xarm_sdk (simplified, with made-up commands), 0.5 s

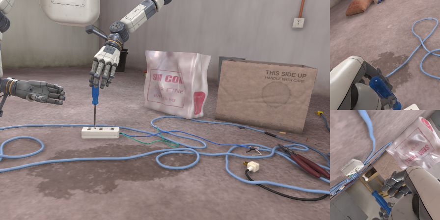R 391 -25 122, 74 67 3, -64 72 -28, 50, tips 15 14 124, 21 79 125, 4 79 125, -12 80 122, -27 82 109. L 433 120 193, 5 -28 -96, -98 16 -10, 11, tips 17 -34 123, 21 -58 126, 6 -61 124, -13 -52 122, -28 -55 109. Camera 1246 157 329, -93 25 -26, 24 97 7
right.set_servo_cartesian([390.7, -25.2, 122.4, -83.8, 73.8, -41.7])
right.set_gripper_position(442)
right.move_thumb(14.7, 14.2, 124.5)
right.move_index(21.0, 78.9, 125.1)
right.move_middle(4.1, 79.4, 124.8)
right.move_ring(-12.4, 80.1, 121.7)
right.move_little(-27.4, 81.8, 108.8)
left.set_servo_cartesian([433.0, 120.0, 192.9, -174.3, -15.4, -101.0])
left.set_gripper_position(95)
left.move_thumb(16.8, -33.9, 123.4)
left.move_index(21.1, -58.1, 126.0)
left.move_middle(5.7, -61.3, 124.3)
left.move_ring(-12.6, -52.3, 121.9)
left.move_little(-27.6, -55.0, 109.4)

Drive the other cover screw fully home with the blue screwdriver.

right.set_servo_cartesian([390.8, -25.6, 122.2, -83.9, 73.8, -41.9])
right.move_thumb(14.8, 14.0, 124.7)
right.move_index(21.0, 79.1, 125.1)
right.move_middle(4.1, 79.6, 124.8)
right.move_ring(-12.4, 79.9, 121.7)
left.set_servo_cartesian([432.4, 120.7, 190.8, -174.2, -15.4, -156.2])
left.set_gripper_position(4)
left.move_thumb(18.0, -62.3, 110.6)
left.move_index(19.8, -42.6, 119.8)
left.move_middle(4.7, -44.3, 115.3)
left.move_ring(-12.6, -52.0, 121.9)
left.move_little(-27.9, -55.8, 109.4)
